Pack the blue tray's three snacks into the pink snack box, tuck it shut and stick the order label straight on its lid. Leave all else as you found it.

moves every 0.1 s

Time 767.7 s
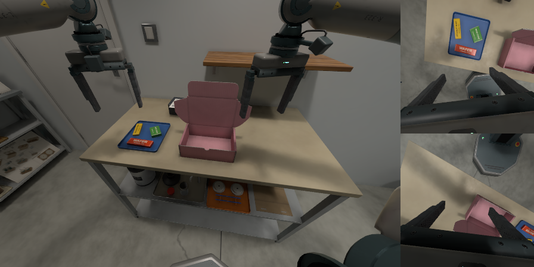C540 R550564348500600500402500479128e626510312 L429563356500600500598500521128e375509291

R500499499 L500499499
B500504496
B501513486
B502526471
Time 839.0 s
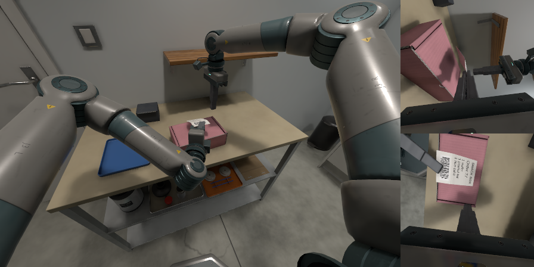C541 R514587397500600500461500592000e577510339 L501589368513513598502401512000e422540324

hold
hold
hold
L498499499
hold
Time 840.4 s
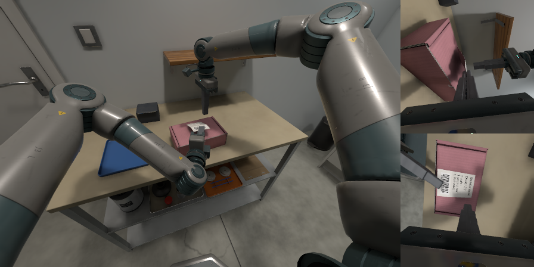C541 R505591392501600500461500592000e570510341 L501595368512513598502401512000e423546325

R461527482
R472529486 L500506499
R484526492
R493521495 L500500499
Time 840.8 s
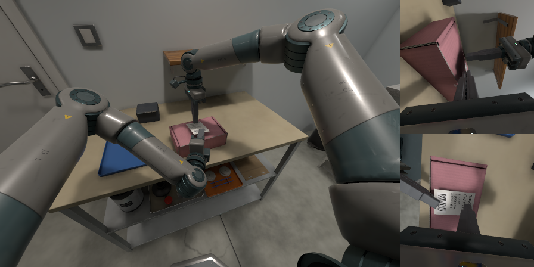C541 R493601387501600500461500592000e562513343 L501599368512512598501401512000e424548326

R497513498
L499499499500500500510
L500499498501500500509
R500503499
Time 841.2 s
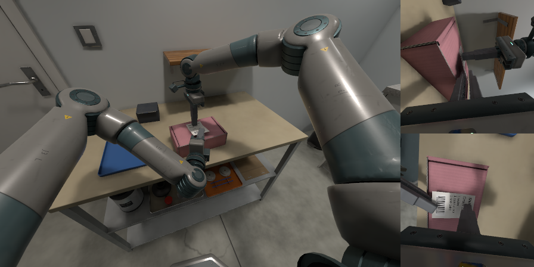C540 R492604387500600500461500592000e562515344 L501599368512512599501401512009e424549326

hold
L499499500500500500500
hold
hold
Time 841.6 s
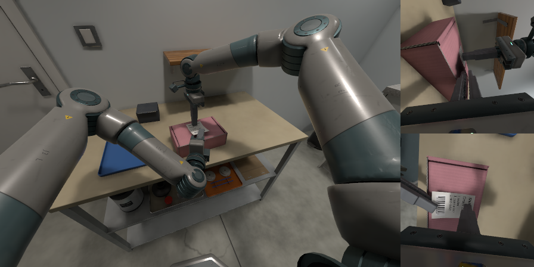C540 R492604387500600500461500592000e562515344 L501599368512512599502401512009e424549326

hold
L503498491
L506496483
L503491478
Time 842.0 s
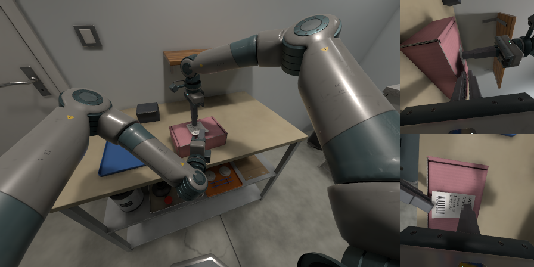C540 R492604387500600500461500592000e562515344 L502599366512512599501401512009e425549326

R500502499 L495486480
R500497498 L479478487
R502493494 L465472497
R506492483 L453468508
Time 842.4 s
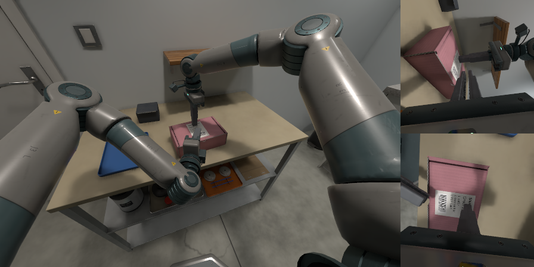C541 R492603386500600500461500592000e562514343 L495592362512512598502401512009e421544325

R511494473e517487493 L447466516
R511501473 L446467520
R508508480 L448469521
R504509489 L457475518
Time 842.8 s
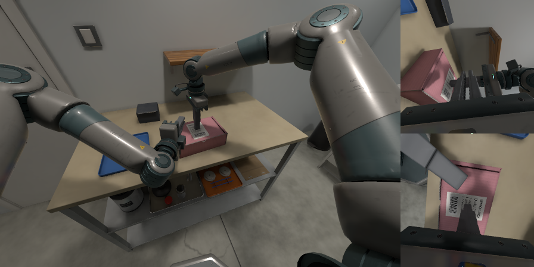C540 R495604379500600500461500592000e567511342 L478582369512512599502401512009e401532317

R502505495 L468481514
R502498495 L481489508
R504493491 L491494503
R508493482
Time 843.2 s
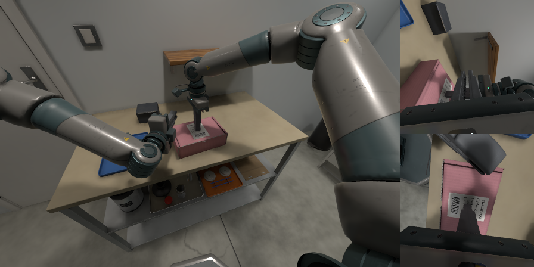C541 R496604377500600500461500592000e569510341 L472578371512512599501401512009e391528311

R512495474
R511502474
R508508481
R504508490
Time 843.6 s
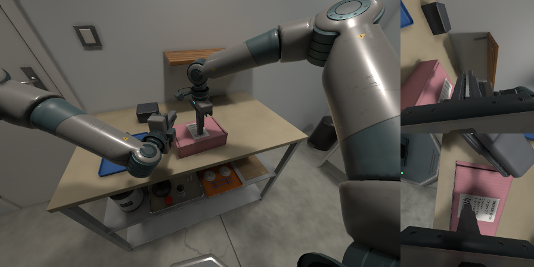C540 R499604370500600500461500592000e573508339 L472578371512512599501401512009e391527311

R501504496
R498497503
R495492511
R487490530e478506506
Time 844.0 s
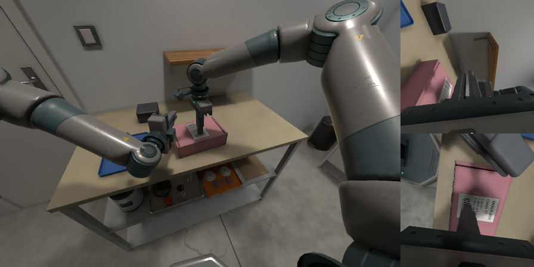C540 R499604371500600500461500592000e573509340 L472578371512512599501401512009e391528311

R480493545
R480501545
R484507535
R491508520
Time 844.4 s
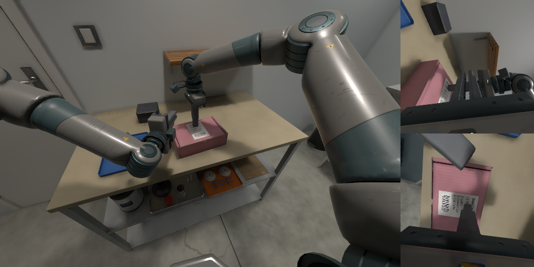C541 R493604385501600499461501592000e564513343 L472578371512512599501401512009e391527311

hold
hold
hold
hold
hold
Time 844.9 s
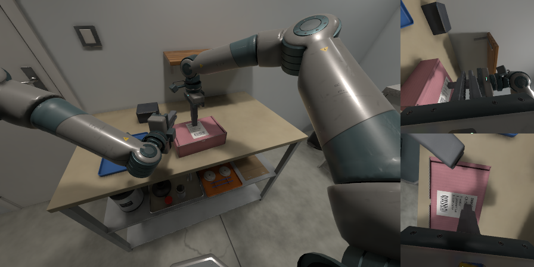C540 R492604387500600500461501592000e562515344 L472578372512512599501401512009e391528311

hold
L500499500
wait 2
R500491500 L492495502500500500540
R502479501501500500540 L483490505500500500540
R509462504501500500540 L470482508500500500540
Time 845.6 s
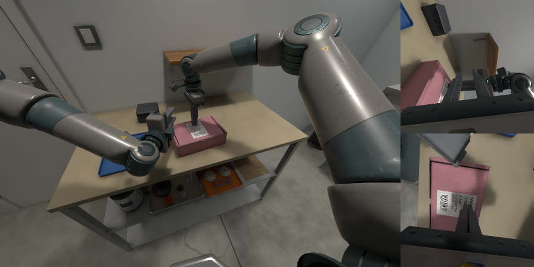C541 R492602387501600500461500592018e562514343 L470577372512512599501401512047e389526309

R520450507501500500540 L462476509500500500523
R534448512500500500540e521482489 L464477508
R544451517500500500540 L472482506
R550455520500500500540 L483490504
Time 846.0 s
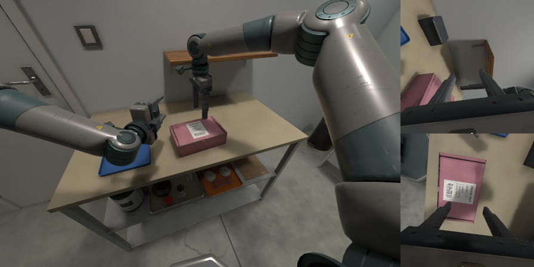C540 R501587391500600500461500592098e569508340 L459571375512512599501401512070e378521300

R551459520500500500530
R542466516
R532474511
R518485506
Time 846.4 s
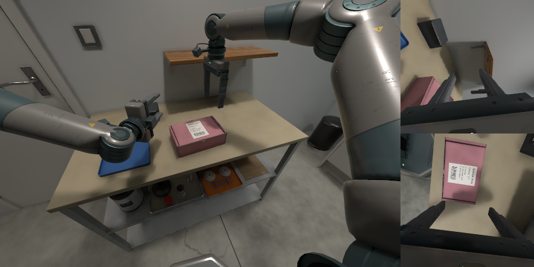C540 R515575397500600500461500592128e576505337 L457570376512512599501401512070e375521298

hold
R503497500
hold
hold
hold
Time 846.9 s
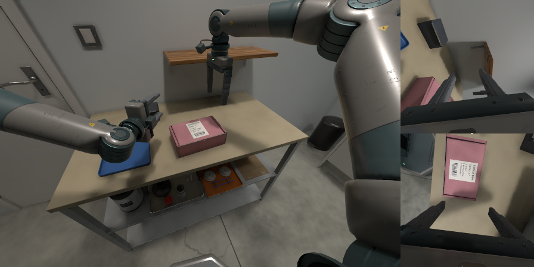C540 R517573397500600500461500592128e578505337 L457570376512512599501401512070e375521298

hold
L501499498
hold
hold
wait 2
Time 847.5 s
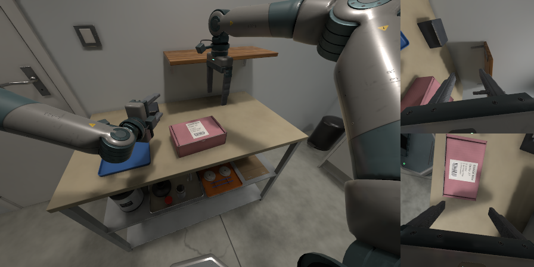C540 R517573397500600500461500592128e577505337 L457570376512512599501401512070e375521298

hold
hold
hold
hold
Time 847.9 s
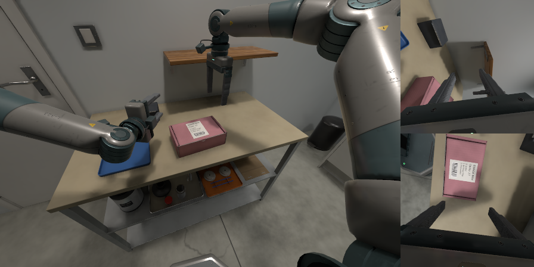C540 R517573397500600500461500592128e577505337 L457570376512512599501401512070e375521298

done
